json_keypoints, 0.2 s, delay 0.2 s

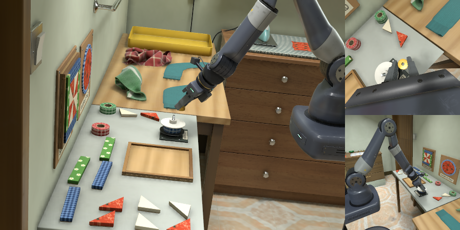R 543 -97 89, 49 -35 -80, -57 -82 1, 27. Base. Camera 728 1629 736, -9 -93 -37, -99 5 11
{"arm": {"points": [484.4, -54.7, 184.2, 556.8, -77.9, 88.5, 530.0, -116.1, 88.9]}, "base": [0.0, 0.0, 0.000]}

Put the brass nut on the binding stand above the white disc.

{"arm": {"points": [502.7, -5.5, 199.2, 570.9, -32.3, 103.7, 561.2, -49.8, 103.8]}, "base": [0.0, 0.1, 0.000]}
